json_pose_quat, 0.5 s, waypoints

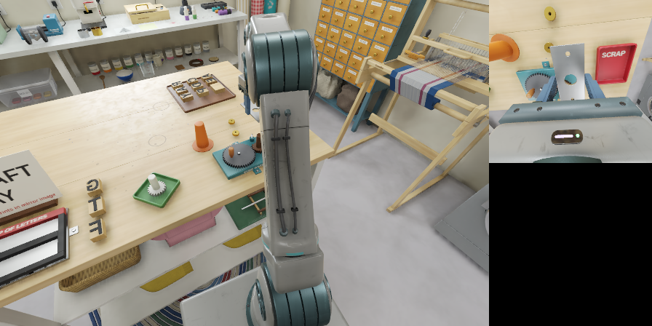R 585 -173 133, -1 0 -100, 10 -99 0, 55. Base. Head -23 47. Camera -18 120 568, 63 -26 -73, -38 -92 0
{"arm": {"position": [0.585, -0.173, 0.133], "rotation": [0.001, -0.999, -0.052, 0.005], "gripper": 0.055}, "base": [0.000, 0.000, 0.000], "head": [-0.394, 0.826]}

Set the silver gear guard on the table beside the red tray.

{"arm": {"position": [0.673, -0.197, 0.089], "rotation": [0.000, -0.999, -0.051, 0.001], "gripper": 0.045}, "head": [-0.393, 0.824]}
